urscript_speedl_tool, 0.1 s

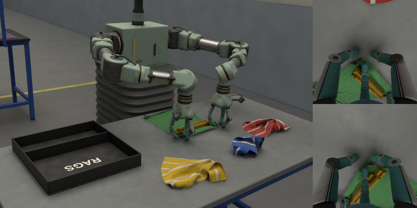R 133 637 1381, 1 100 0, -59 0 81, 33, tips 0 -25 147, 21 12 147, -21 12 147. L 310 638 1529, 0 100 0, 59 0 -81, 32, tips 0 24 146, 21 -12 147, -21 -12 146. Base. Camera 655, 1 34 94, 100 -4 0

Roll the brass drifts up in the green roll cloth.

speedl(in_tool([-0.001, 0.000, 0.021, 0.00, 0.00, 0.00]), a=5) # right
rq_move(194) # right
set_thumb([0.000, 0.000, 0.000]) # right
set_index([0.000, 0.000, 0.000]) # right
set_middle([0.000, 0.000, 0.000]) # right
speedl(in_tool([0.001, -0.010, 0.022, 0.00, 0.00, 0.00]), a=5) # left
rq_move(198) # left
set_thumb([0.000, 0.000, 0.000]) # left
set_index([0.000, 0.000, 0.000]) # left
set_middle([0.000, 0.000, 0.000]) # left
set_base([0.000, 0.000, 0.00])
